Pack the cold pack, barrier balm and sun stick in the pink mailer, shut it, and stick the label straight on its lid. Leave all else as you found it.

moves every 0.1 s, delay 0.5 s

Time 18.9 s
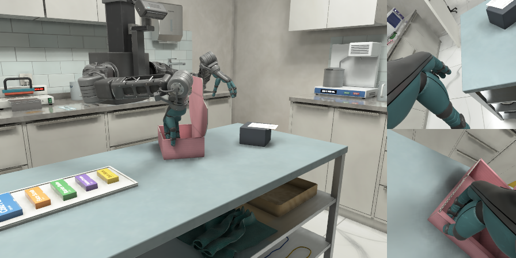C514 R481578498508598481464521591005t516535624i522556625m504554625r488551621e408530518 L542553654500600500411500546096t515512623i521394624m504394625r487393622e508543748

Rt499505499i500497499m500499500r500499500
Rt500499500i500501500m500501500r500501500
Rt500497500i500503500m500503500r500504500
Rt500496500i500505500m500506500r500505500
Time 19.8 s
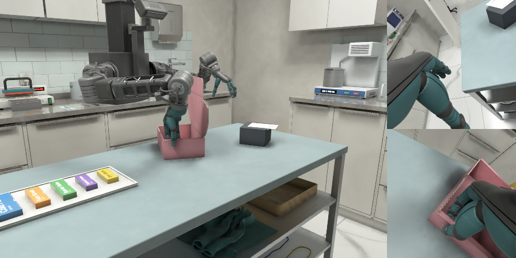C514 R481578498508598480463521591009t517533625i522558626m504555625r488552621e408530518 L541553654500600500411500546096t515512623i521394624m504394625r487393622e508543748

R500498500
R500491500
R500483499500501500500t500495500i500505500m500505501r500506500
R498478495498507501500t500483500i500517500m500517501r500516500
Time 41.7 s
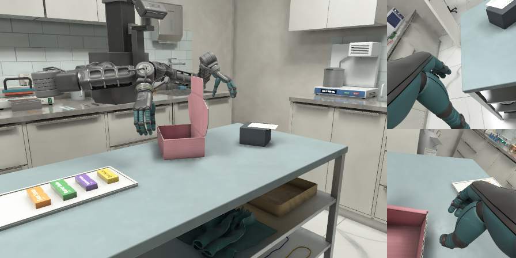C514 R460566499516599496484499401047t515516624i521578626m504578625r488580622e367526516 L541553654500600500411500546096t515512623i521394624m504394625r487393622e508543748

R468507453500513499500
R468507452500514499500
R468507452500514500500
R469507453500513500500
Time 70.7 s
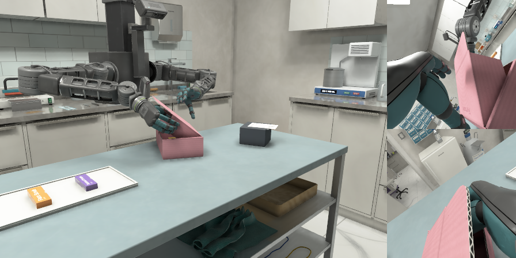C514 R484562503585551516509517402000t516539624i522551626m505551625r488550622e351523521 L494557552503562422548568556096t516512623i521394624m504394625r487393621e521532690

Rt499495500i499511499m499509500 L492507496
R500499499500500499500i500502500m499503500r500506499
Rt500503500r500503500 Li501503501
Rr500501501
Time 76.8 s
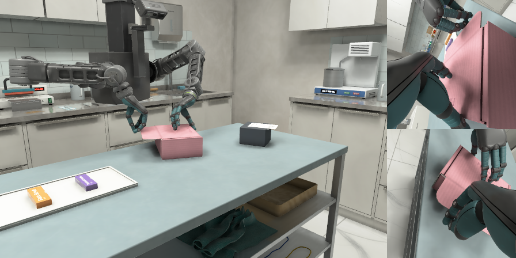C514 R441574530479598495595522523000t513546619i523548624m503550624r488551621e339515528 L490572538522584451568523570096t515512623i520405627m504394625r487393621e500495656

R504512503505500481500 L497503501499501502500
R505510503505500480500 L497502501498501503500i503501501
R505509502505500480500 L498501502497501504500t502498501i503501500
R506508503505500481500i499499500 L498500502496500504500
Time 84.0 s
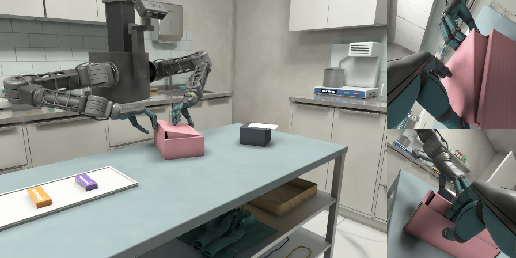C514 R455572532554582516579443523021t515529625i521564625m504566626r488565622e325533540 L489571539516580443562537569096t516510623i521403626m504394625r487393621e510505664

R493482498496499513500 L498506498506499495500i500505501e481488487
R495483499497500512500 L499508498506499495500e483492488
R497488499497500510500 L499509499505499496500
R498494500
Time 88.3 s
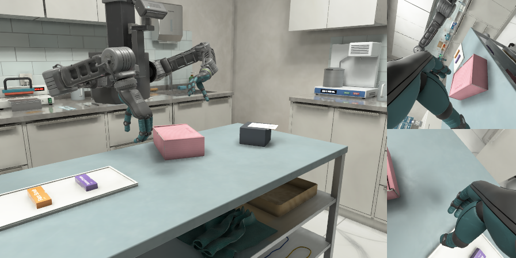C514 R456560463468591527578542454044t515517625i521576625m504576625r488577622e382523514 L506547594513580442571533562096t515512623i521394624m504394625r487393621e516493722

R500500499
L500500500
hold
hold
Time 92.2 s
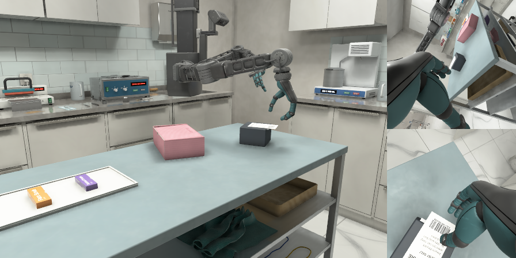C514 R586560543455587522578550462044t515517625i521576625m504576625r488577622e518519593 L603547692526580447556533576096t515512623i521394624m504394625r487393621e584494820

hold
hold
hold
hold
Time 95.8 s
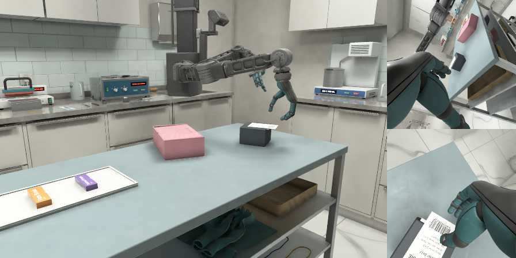C514 R587560543455587522578550462044t515517625i521576625m504576625r488577622e518519593 L603547693526581447556533576096t515512623i521394624m504394625r487393621e584494820

R497519501t500505500i500495500r500495500
R493511502t500505500i500495500m500495500r500495500
R491505503t500505500i500495500m500495500r500495500
R493501503t500505500i500495500m500495500r500495500
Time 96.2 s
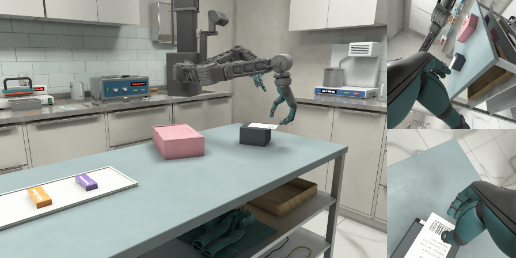C514 R587566543455587522578550462033t515524625i521571625m504571625r488572622e518521593 L603547693526581447556533576096t515512623i521394624m504394625r487393621e584494820

R497499502t500505500i500495500m500495500r500495500
R500498501t500505500i500495500m500495500r500495500
R500497500t500500499i500494500m500495500r500495500
R500498500i500494500m500495500r500494500
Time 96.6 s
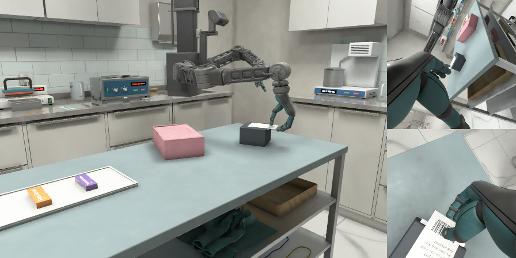C514 R585573544455587522578550463020t515530625i521565625m504565625r488565622e515525592 L603547693526581447556533576096t515512623i521394624m504394625r487393621e584494820

R499498500i500493499m500495500r500494500
Rt500499500i500495499m500495500r500494500
R498500501t500499500i500499499m500495500
R494496503t501505499i499495498m500500499r500496500
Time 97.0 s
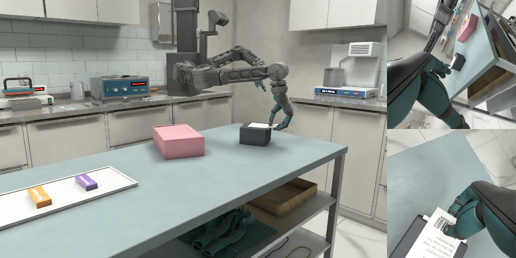C514 R584572544455587522578550463010t515534625i521559626m504559625r488559622e512525590 L603547693526581447556533576096t515512623i521394624m504394625r487393621e584494820

R491490504t501512497i499492497m500499498
R488485505t502516495i499490497m500498498
R487482505
R487478506499500499500t501512496i499491497m500497499r500498500
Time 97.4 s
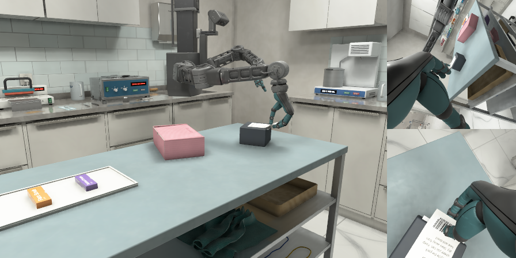C514 R585571544455587522578550463006t515533624i521554626m504553625r488552622e512525590 L603547692526580447556533576096t515512623i521394624m504394625r487393621e584494820

R486475506499500498500i499490496
R486474507499500498500i500492497
R487473507499500498500m501497499
R489471506t501512496i500491497m501496499
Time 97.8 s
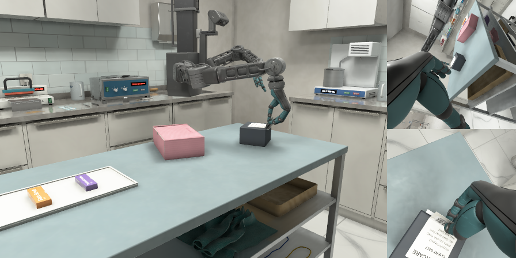C514 R581567546455587522578550463000t516539623i521551625m504552624r488549622e508524589 L603547693526581447556533576096t515512623i521394624m504394625r487393621e584494820

R487470504500501499500
R476474499500504499500
R462481494500509499500t501513495i499490496m500495498
R450490490500512500500
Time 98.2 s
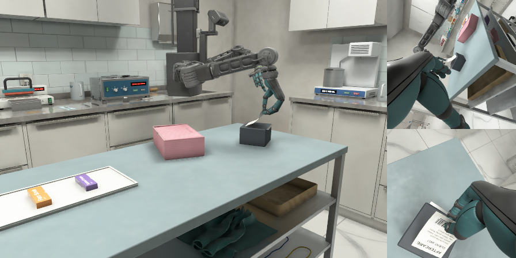C514 R576557548457588520579547462000t515539623i521550625m504552624r488548622e500522587 L603547693526581447556533576096t515512623i521394624m504394625r487393621e584494820

R445498489501514501500
R444501489501514500500
R443501488500514500500
R443501488500514500500
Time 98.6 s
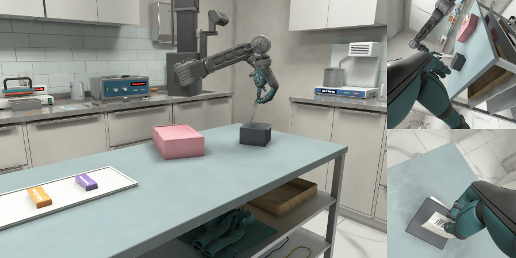C514 R568546549460589521579545458000t516539623i521549625m505551625r488547622e493520586 L603547693526580447556533576096t515512623i521394624m504394625r487393621e584494820

R443501488501514500500e458502510
R444501488501514500500e461504511
R444501488500514500500e465504512
R444501488500514500500
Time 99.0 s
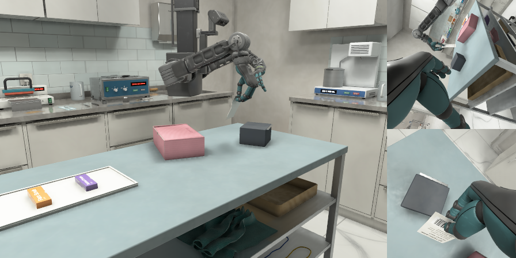C514 R546544545465589528570545444000t516539623i522549625m505551625r488547622e475520586 L603547693526581447556533576096t515512623i521394624m504394625r487393621e584494820

R443502488500514501500
R443501489500514501500
R443501489500514501500
R446501489500514500500
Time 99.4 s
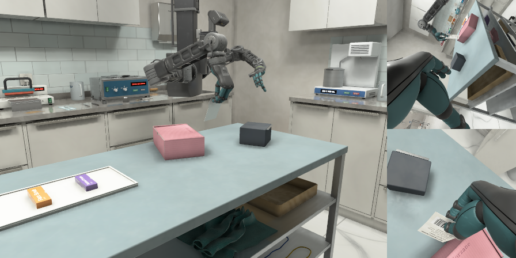C514 R523545540472589535557545431000t516539623i522549625m505551625r488547622e457521590 L603547693526581447556533576096t515512623i521394624m504394625r487393621e584495820

R450501490500513500500e481505512
R461501492500510500500e488504508
R474501495500506500500
R487500497
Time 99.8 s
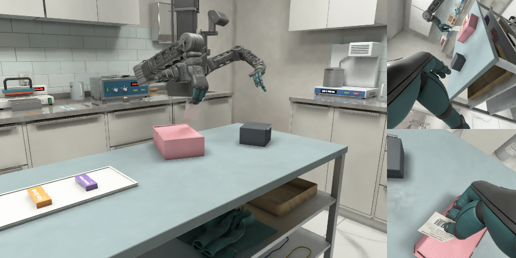C514 R500545536479589540542545421000t516539623i522549625m505551625r488547622e443521596 L603547693526581447556533576096t515512623i521394624m504394625r487393621e584494820

R495500499500501500500
hold
R501500500
Rt502514495i498490495
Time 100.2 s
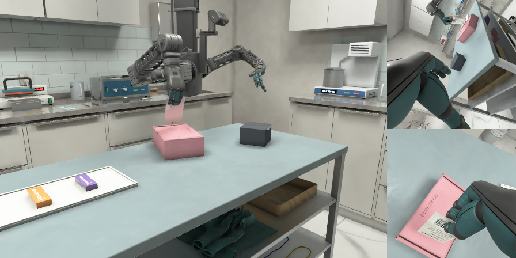C514 R482545532486589543529545416000t516539623i522549625m505551625r488547622e435523602 L603547693526581447556533576096t515512623i521394624m504394625r487393621e584494820

hold
hold
hold
hold
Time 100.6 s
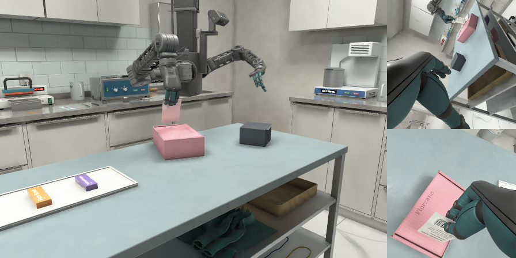C514 R480545531487589543527545415000t516539623i522549625m505551625r488547622e434523603 L603547693526581447556533576096t515512623i521394624m504394625r487393621e584494820

hold
hold
hold
hold
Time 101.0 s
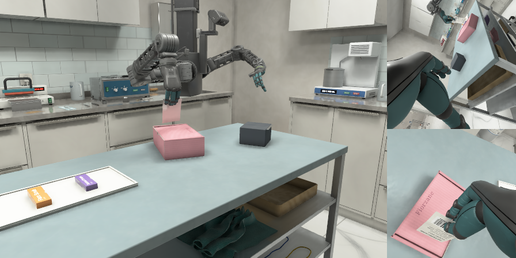C514 R480545531486589543527545415000t516539623i522549625m505551625r488547622e434523602 L603547693526581447556533576096t515512623i521394624m504394625r487393621e584494820

hold
hold
Rm500494497
hold
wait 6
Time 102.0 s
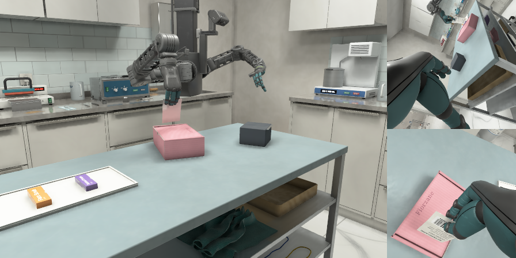C514 R480545531486589543527545415000t516539623i522549625m504550625r488547622e434523602 L603547693526581447556533576096t515512623i521394624m504394625r487393621e584494820

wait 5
Ri497489495
hold
hold
Rt503513495i500490496
hold
hold
hold
hold
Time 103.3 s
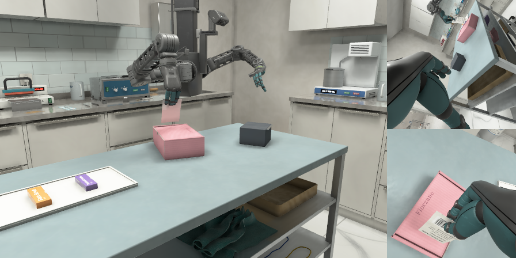C514 R480545531486589543527545415000t515539623i520549625m504550624r488547622e434523602 L603547693526581447556533576096t515512623i521394624m504394625r487393621e584494820

hold
hold
hold
hold
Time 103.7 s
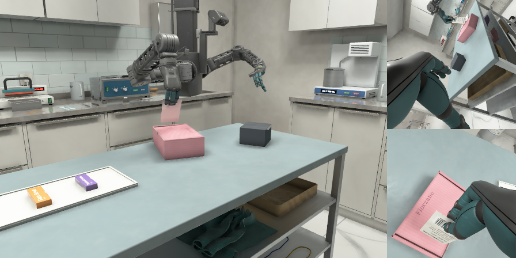C514 R480545531486589543527545415000t516539623i520549625m504549624r488547622e434523602 L603547693526581447556533576096t515512623i521394624m504394625r487393621e584494820

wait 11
Rt501513495i499489495
hold
hold
hold
hold
hold
hold
hold
R501504498501499499500
R502508495501499497500
R503510493501499495500
R503510493501499495500
R502510496501499497500
R502510497501499498500
R502510495
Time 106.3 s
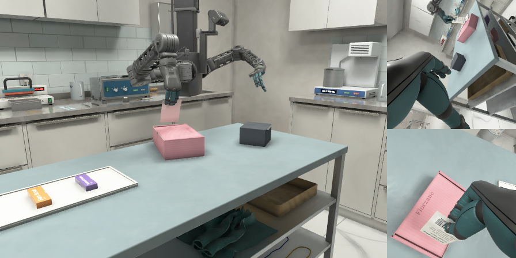C514 R480546531487589543528545415000t515539623i518549625m504549624r488547622e434523602 L603547693526581447556533576096t515512623i521394624m504394625r487393621e584494820

R503511491500500500500
R504513487
R505515486
R504516487
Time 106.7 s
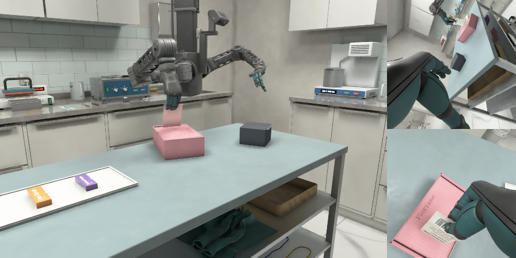C514 R481550529491589545532545417000t515539623i518549625m504549624r488547622e435524602 L603547693526581447556533576096t515512623i521394624m504394625r487393621e584494820

R504517488
R503518489
R503519491
R502519493
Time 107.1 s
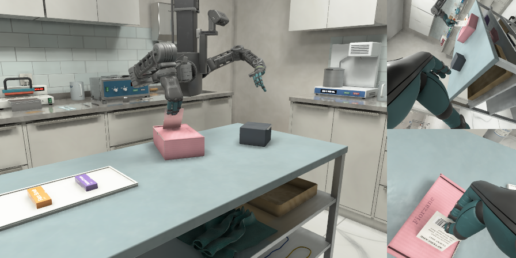C514 R482554526491589545532545417000t515539623i518549625m504549624r488547622e437524600 L603547693526581447556533576096t515512623i521394624m504394625r487393621e584494820

R502517495498500500500
R500511498492501498500
R499505502485501497500t501510497i501491496m500497498
R497503506482502496500t500503499i501497499m500499499
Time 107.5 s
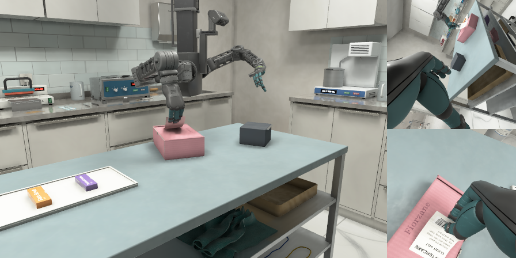C514 R484561521491589545532546417000t515539623i518549625m504549624r488547622e441524598 L603547693526581447556533576096t515512623i521394624m504394625r487393621e584494820

R498503508481502496500t500499500i500501500m500501500r500501500e467511528
R498505509481502495500t500497500i499504500m500503500r500504500e468514531
R497507511481501496500t500495500i499506500m500505500r500506500e471514531
R497506511481501496500t500482500i499519500m500519500r499525501
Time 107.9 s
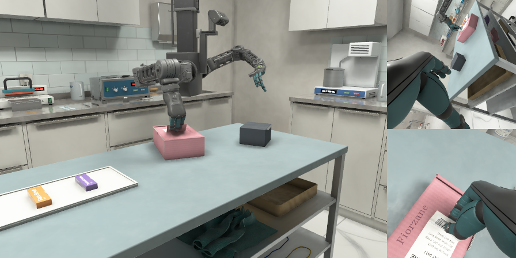C514 R485568518492591541532542415000t515538623i518549625m504549624r488547622e440525598 L603547692526580447556533576096t515512623i521394624m504394625r487393621e584494820

R498505510481502496500t501467500i500533500m500528501r499534501
R498503508480502495500i501539497r500528499
R498502507482501496500t501482500i502534496m500517501r501514498
R499503504488501497500t500483500i504528495m500508500r501505499
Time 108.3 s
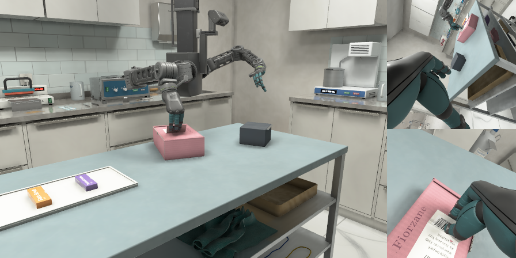C514 R485569519498599516532516407000t514536624i518550625m504551624r488548622e427529609 L603547692526580447556533576096t515512623i521394624m504394625r487393621e584494820

R501505501t500483500i503505500
R500506499t500483501i501490504r500501500
R500507499t500484500i500486504
R500507499t500485500
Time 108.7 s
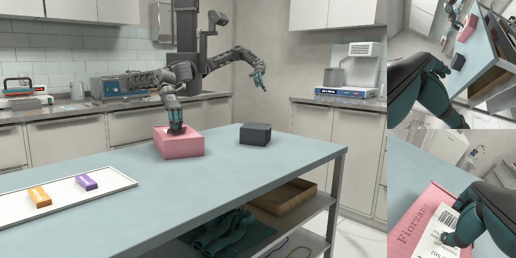C514 R484570522504599489530488405040t515520623i518573625m504576625r487580623e417533621 L603547692526581447556533576096t515512623i521394624m504394625r487393621e584494820

R500508499
R500508499
R499507499t501489500
R499507500t501491500
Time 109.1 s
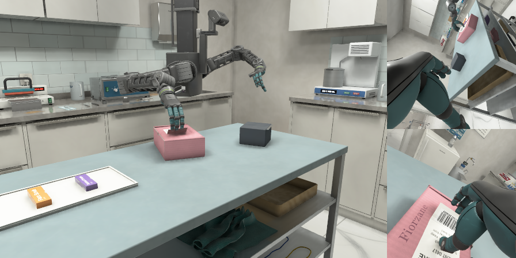C514 R484569522507597478529477407063t515511623i521594623m504584625r488585622e415535625 L603547692526580447556533576096t515512623i521394624m504394625r487393621e584494820

R499507500
R500507499t501494499
R500507499t501495499
R500507498t501497499
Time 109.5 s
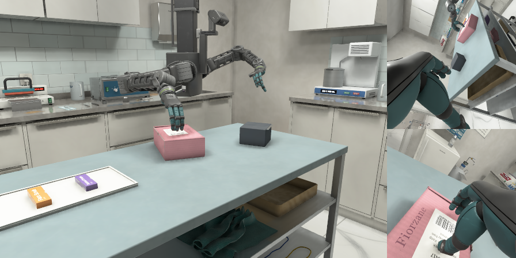C514 R485568520508597479529478407064t514506624i521585625m504584625r488585622e416535623 L603547692526580446556533576096t515512623i521394624m504394625r487393621e584494820

R500506498t501499500
Rt501502501
Rt501504501
Rt501506501
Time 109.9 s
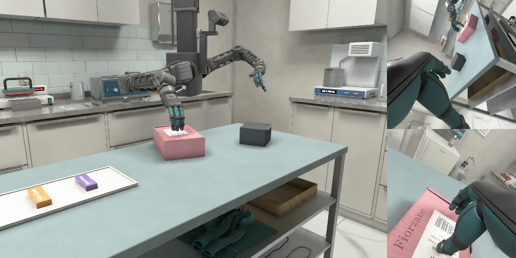C514 R485568519507597479529478407066t515503624i521585625m504584625r488585622e417535623 L603547692526580447556533576096t515512623i521394624m504394625r487393621e584494820

Rt502508500
Rt502509500
Rt502511500
Rt501510501
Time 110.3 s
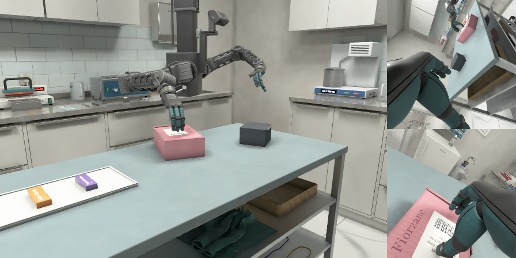C514 R485568519507598479530478407069t515500624i521585625m504584625r488585622e417534622 L603547692526580447556533576096t515512623i521394624m504394625r487393621e584494820

Rt501509501
Rt501508501
Rt501507500
hold
hold
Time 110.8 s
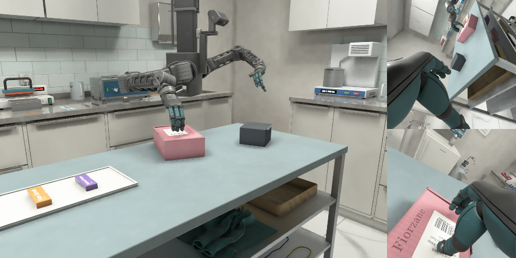C514 R485568519507598479530478407063t515506624i521585625m504584625r488585622e417534622 L603547692526580447556533576096t515512623i521394624m504394625r487393621e584494820

Rt500502500
Rt500500501
hold
Rt500498501
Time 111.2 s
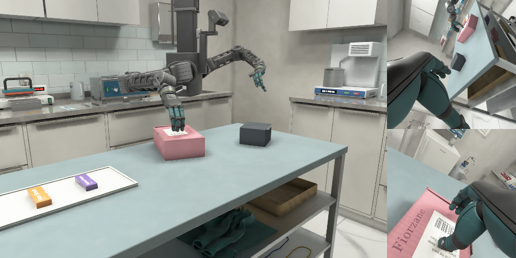C514 R485568519507598479529478407058t516511624i521585625m504584625r488585622e417535622 L603547692526580447556533576096t515512623i521394624m504394625r487393621e584494820

Rt500497500
R499505500
Rt499496500
Rt499495500
Rt499494500
hold
Rt499493500
Rt499493500
Rt499492500
hold
Rt499491500
R499504501501500502500
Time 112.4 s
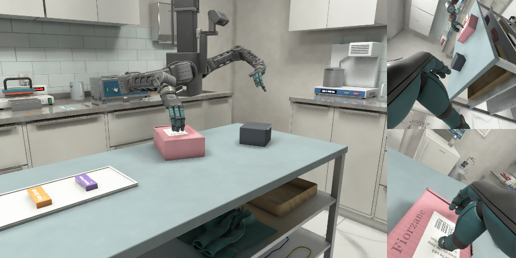C514 R485568518507597479529477407058t516512624i521585625m504584625r488585622e417535622 L603547692526580447556533576096t515512623i521394624m504394625r487393621e584494820

R501503500503500503500t499490499e504500494
R503501500506500504500
R505498500509501506500t499492499
R504496503510501507500
R501497508509501507500t500504501
R498502511508500506500t501507501
R497507510505500504500
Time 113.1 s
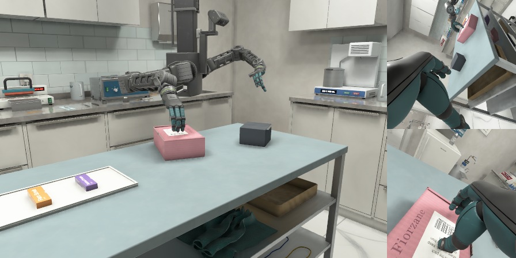C514 R486569518505598481530481407062t515508624i521585625m504584625r488585622e418534621 L603547692526580447556533576096t515512623i521394624m504394625r487393621e584494820

R499509506503500502500
R500510502
R500508500t500501500
Ri500500501
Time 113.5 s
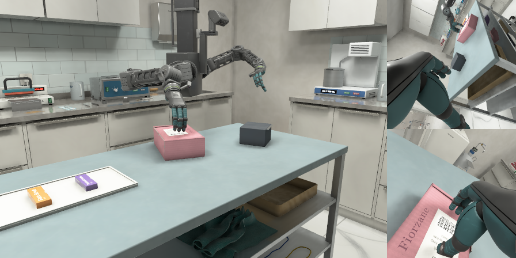C514 R486568521496600494530495405066t514504624i521585625m504584625r488585622e421530616 L603547692526580447556533576096t515512623i521394624m504394625r487393621e584494820

R500503502
R499497503
R498494506
R496493511
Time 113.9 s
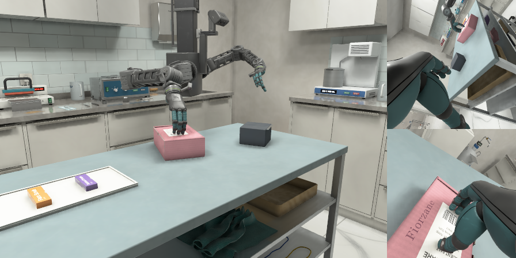C514 R486571523493600498530500405061t515508624i521584625m504584625r488585622e421529615 L603547692526580447556533576096t515512623i521394624m504394625r487393621e584494820

R496497513
R497503511e494505509
R498507506
R499509502
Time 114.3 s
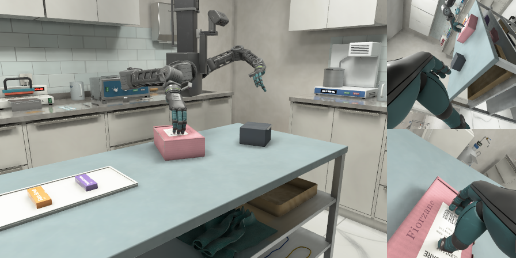C514 R486570524493600498530500405061t515509624i521585626m504584625r488585622e421529616 L603547693526581447556533576096t515512623i521394624m504394625r487393621e584494820

R500508501
R500506501
R499502501t500489500i500512500m500510500r500510500
R499494501t500487499i500515499
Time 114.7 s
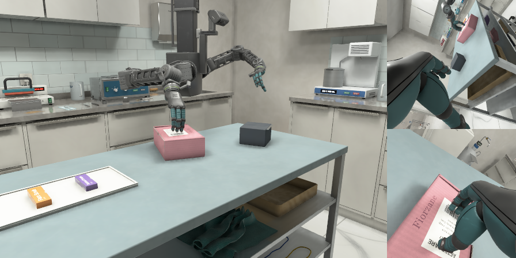C514 R484569528493600498530500405060t515509625i521585626m504584625r488585622e419529619 L603547693526581447556533576096t515512623i521394624m504394625r487393621e584494820

R500480501502500501500t500489500i500516499
R501462499505501502500t500497500i500505499
R501452497509501503500t500501500i500498500e513488482
R500450497512501503500i500496501
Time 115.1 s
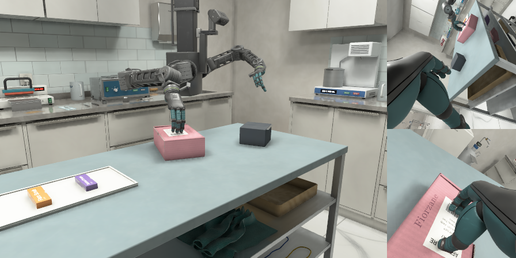C514 R484570528494600497530499405060t515509624i521583626m504585625r488585622e418530620 L603547692526580447556533576096t515512623i521394624m504394625r487393621e584494820

R501457498512500503500
R501468499510500503500t500501500
R501481500506500502500i500499500
hold
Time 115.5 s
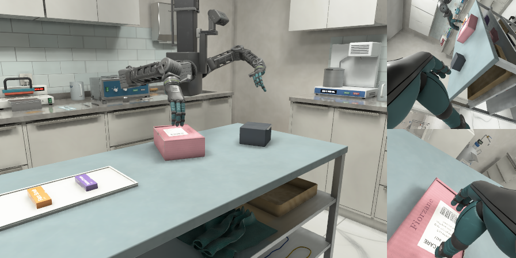C514 R484560528492600502529504404084t515497624i521598625m504594625r488594622e419528618 L603547693526581447556533576096t515512623i521394624m504394625r487393621e584494820

hold
hold
R500500500
hold
